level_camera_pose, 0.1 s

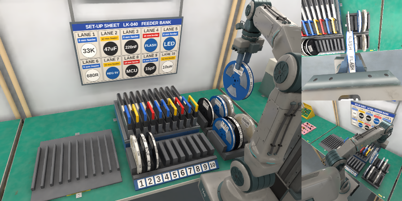R 397 380 801, 0 100 1, 96 -1 30, 21. Base. Camera 827, 2 58 81, 100 -3 0
R599595450500600501596499530021 B500500500

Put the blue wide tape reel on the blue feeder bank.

R586598447500600501595500530000
